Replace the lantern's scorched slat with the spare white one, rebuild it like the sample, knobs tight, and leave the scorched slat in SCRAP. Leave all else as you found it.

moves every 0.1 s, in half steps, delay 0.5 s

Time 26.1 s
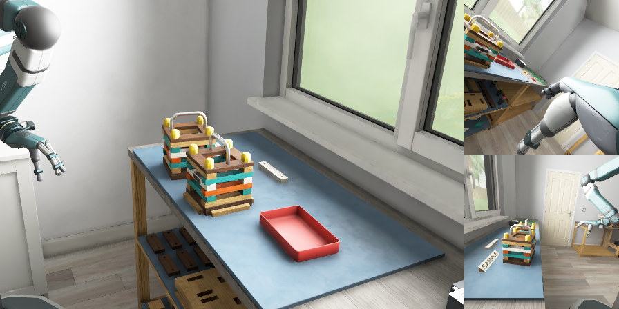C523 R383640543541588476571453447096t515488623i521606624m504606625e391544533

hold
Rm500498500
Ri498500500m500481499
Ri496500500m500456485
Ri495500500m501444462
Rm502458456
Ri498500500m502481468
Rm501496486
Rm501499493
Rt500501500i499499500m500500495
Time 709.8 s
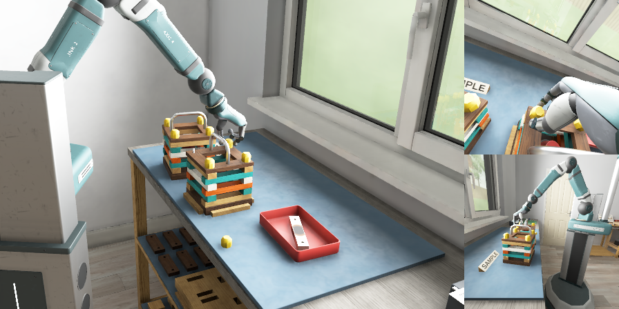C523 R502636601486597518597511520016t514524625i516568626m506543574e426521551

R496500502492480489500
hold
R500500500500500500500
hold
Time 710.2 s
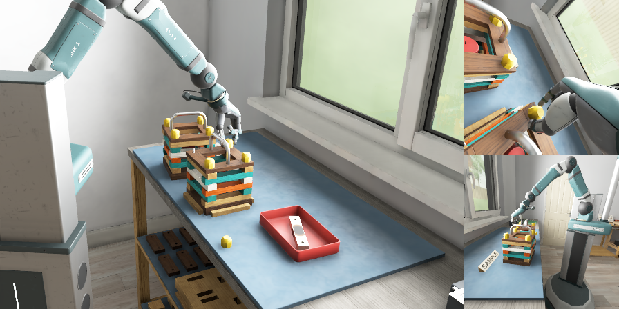C523 R502635601511597478562511578020t515522625i516571626m506543574e426522553

Rt500506500i499494500
hold
R500500500503508505500t500506500i500493500
R506500499516542521500t500502499i500497499
R511500496531578536500t502511497i502488497m500500499
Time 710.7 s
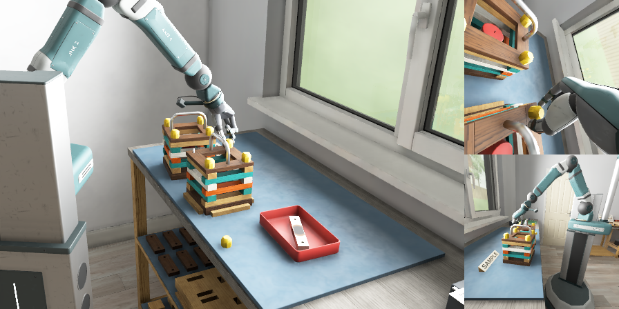C523 R502635602524594474548512587019t515523625i516570626m506543574e425521554

R511500492542596539500t503520494i503480493m500500497
R508500489549602530500t503519495i503483495m500500498
R502500487555602522500t501506499i501495499m500500501
R499500487551586513500t500498500i500503500
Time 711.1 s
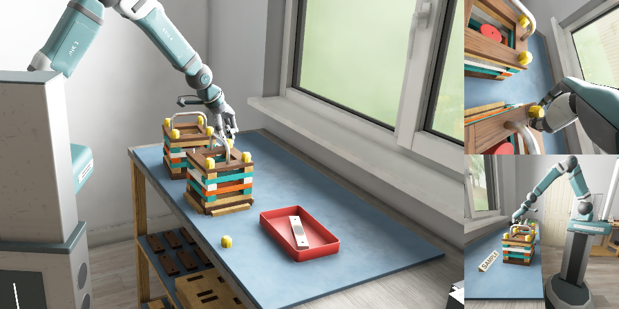C523 R501635602519595475553512584013t514526625i515566626m506543574e425521554

R501500497510518501500t500496500i499505500
R502500508466444491500t501494500i500506500
R500500512446406481500i500504500
R495498512449398473500t502508500i500494500
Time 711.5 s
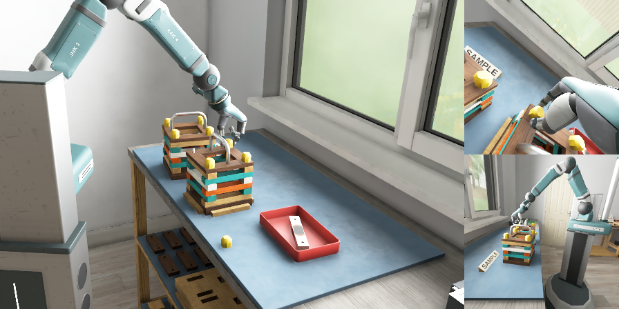C523 R502636601486599507594511533012t514526625i516563625m506543572e427522552

R489500508455398463500t501510500i500494500
R488502507464414463500t501507500i500493500
R496500502493482492500t500503499i500497499
R508498498523558526500t501511497i502487496m500500499
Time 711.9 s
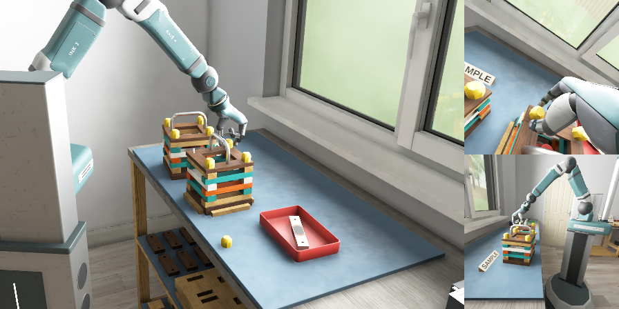C523 R502636601486599505593511536019t514522625i515569626m506543574e427522552

R512498493542594539500t501519494i503480493m500500497
R508498489548602533500t501512497i501488497m500500498
R502500487555600522500t500504500i500498500m500500501
R501500486551586513500t501498500i500503500
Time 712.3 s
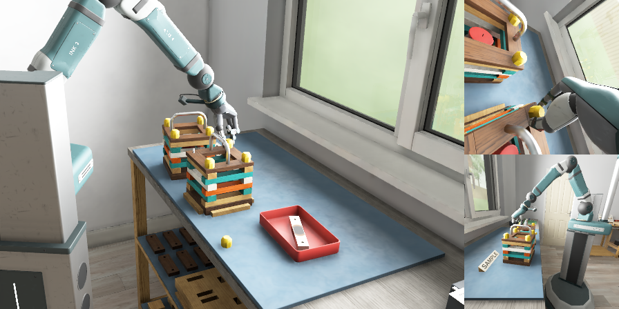C523 R501636602517596476556511582013t515526625i515566626m506543574e425521554

R500498496511518503500t501496500i500505500
R501500506466444491500t501495500i500506500
R500500512446406481500i500504500
R495500512447398474500t501508500i500494500
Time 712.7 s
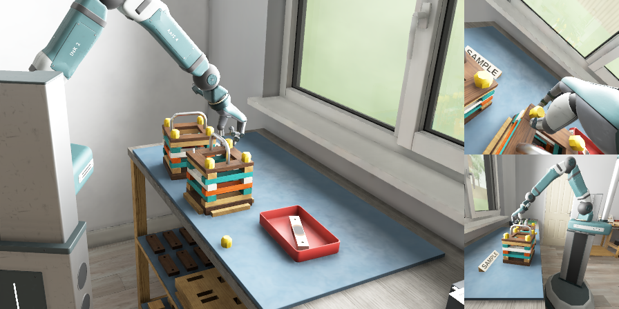C523 R502636601486599507594511533012t514527625i515564626m507544572e427522552

R490500510453398464500t501508500i500493500
R488502507464414463500t501508499i500493499
R497500504493484492500t500504499
R508498498523558526500t500512497i502488497m500500499
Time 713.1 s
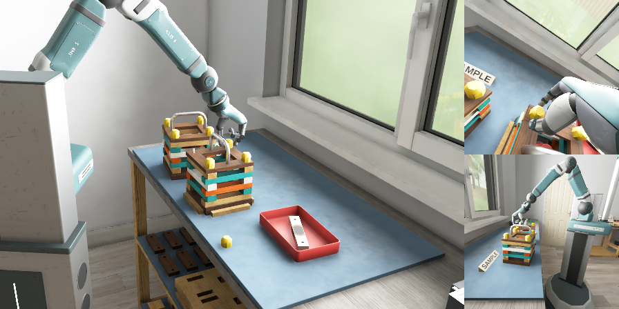C523 R502636601487599505593511536019t514522625i515570626m507544574e427521551

R511498494541594537500t502521493i504479493m500500497
R506498490547602531500t503519494i503482494m500500498
R502500487555602522500t502506499i500496499m500500501
R500500488552588512500t503498500i499503500
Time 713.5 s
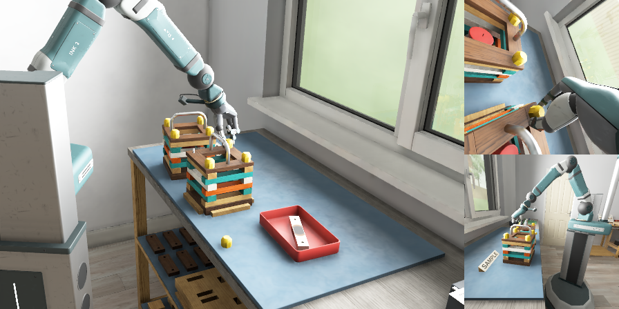C523 R501636601517596476556511582013t515527625i515566626m507544574e425521554

R501498497511518503500t503496500i499506500
R502498508465444494500t503495500i500506500
R500500512447408483500i500504500
R495498512449398473500t501507500i500495500m500500501
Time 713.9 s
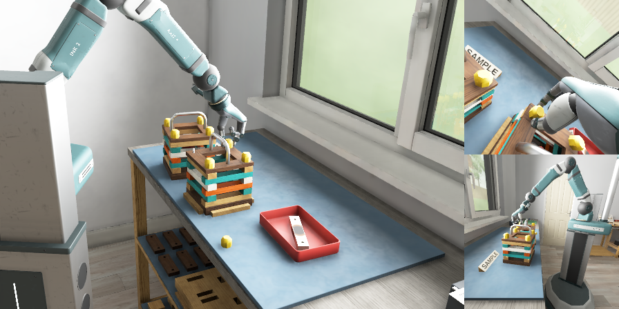C523 R502636601486599507594511533011t511528624i516563625m507544572e427522552

R489500508455398463500t501507500i500492500
R488502507464414463500i500495500
R497500504493482492500t500502499
R508498498523556526500t500511497i501490497m500500499
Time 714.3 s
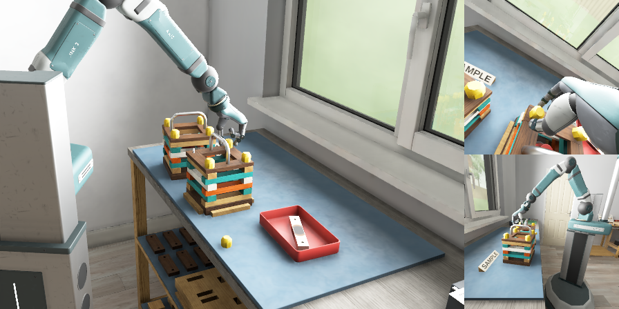C523 R502636601486599505593511536018t514523624i515569625m507544574e427522552

R511498492541594537500t501520494i503481494m500500497
R508500489548602533500t502519495i503483495m500500498
R502500487555602522500t501506499i501496499m500500501
R500500488551586513500t501498500i499503500
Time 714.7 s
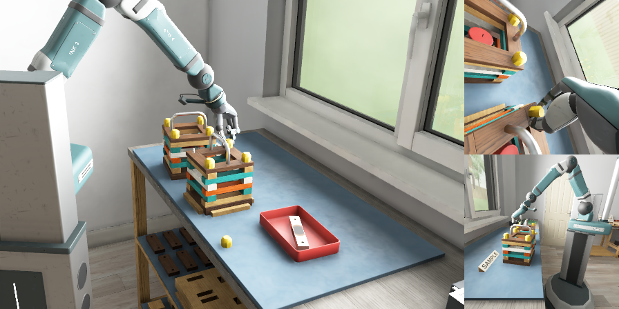C523 R501636602516596476556511582013t516526625i515565626m507544574e425521554

R501500497510518501500t502495500i499505500
R502500508466444491500t502495500i499505500
R500500512446406481500
R495498512447398474500t501500500i500503500
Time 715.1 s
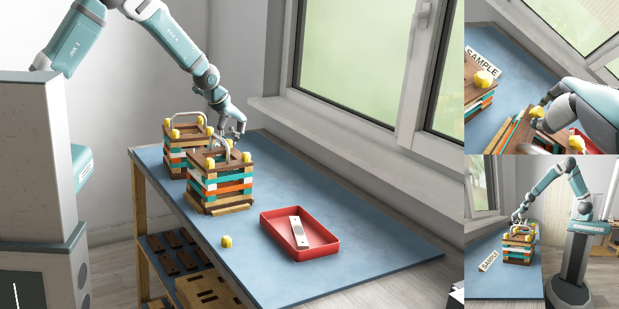C523 R502636601486599507594511533011t513527624i516563625m507544572e427522552

R489498508453398464500t500501500i500501500
R488502507462408459500
R491502505476442472500t500501500
R496500502
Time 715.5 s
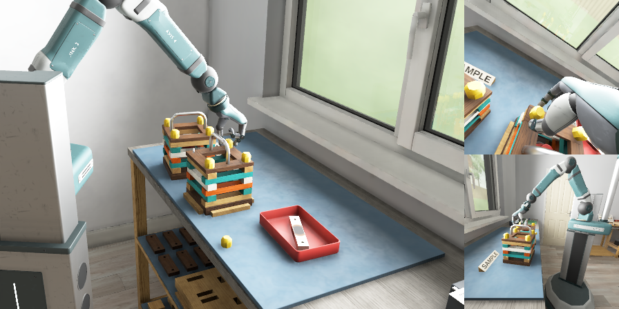C523 R502636601487599505593511536019t515522624i515569626m507544574e427522552

R498500501499496498500
hold
hold
R500500500
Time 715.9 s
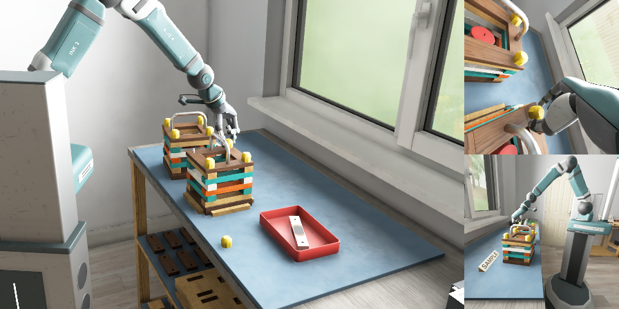C523 R501636602521595475552512585019t515523624i515570626m507544574e425521554

hold
Rt500511500i500494500
hold
Rt500501500i500494500
Rt500498499i500496500
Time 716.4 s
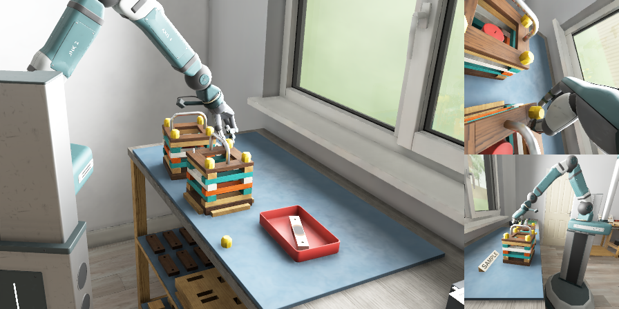C523 R501636602524594474548512587019t515523624i515570626m507544574e425521554

Rt501512497i501490497m500500499
Rt502523494i503482494m500500497
Rt503531490i504477491
Rt503529490i504477491m500500497
Rm500500497
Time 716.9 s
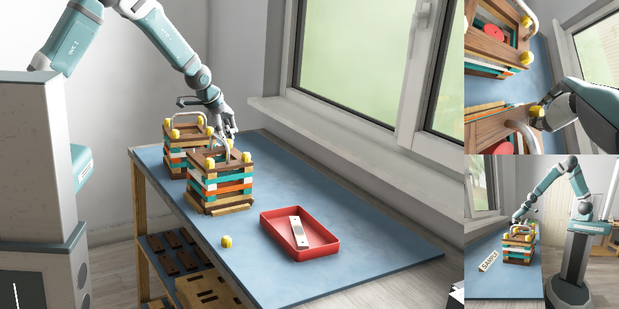C523 R501636602524594474548512587013t515526625i515566626m507544574e425521554

Rm500500497
R503500501507514508500t503527490m500500497
R506498499517542523500
R510498497524560530500m500500497
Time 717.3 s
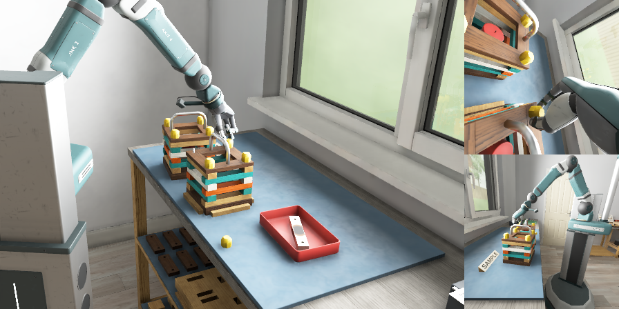C523 R501636602524594474548512587011t515528625i516564626m507544572e425521554

R509498495527568529500
R508498493530568525500m500500497
R506500494529566520500
R506500494524550514500t503514496i501488496m500500499
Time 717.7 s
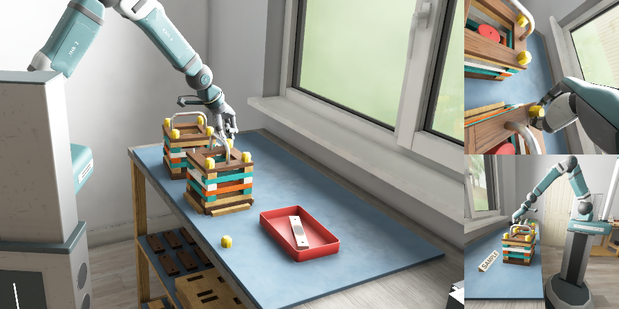C523 R501636602518595475555511583011t514528625i517564626m507544568e425521554

R504500495513526507500t501500500i499500500m500500501
R500500500496492497500t501498500i500502500
R498498505480456488500t501497500i500505500
R497500506470436482500t501496500i500506500m500500503
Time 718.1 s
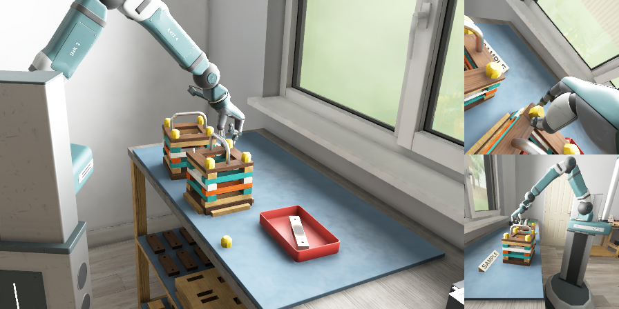C523 R502636601490599494586512550011t513528625i517564625m507544565e427522553

R494502506470430478500t501497500i499504500m500500506
R492502507472432474500t502503500i498496500m499500508
R491500505475438471500i499496500
R492500502482454476500t501511498i500493498m500500502
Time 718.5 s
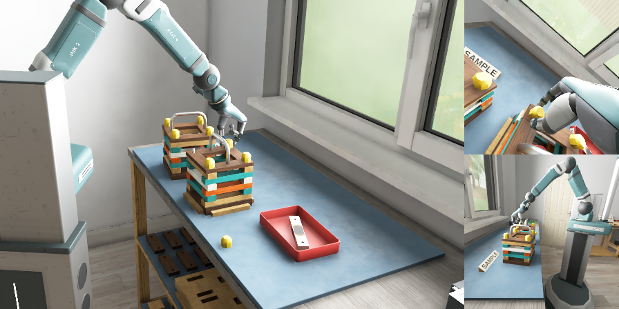C523 R502636601487599500589512543014t513525625i517566626m507544565e427522552

R496500502492478489500t502519495i502486495m500500498
Rt502526492i503478492m500500497
R499500503500500500500t502526491i503478492m500500497
Rm500500497
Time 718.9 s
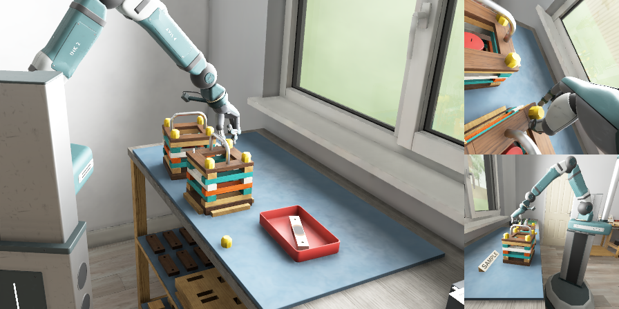C523 R502636602512597477560512579016t515524625i515568626m506543572e426522554

Rm500500497
R503498501507514508500m500500497
R506498499516542521500m500500497
R508498498524562530500
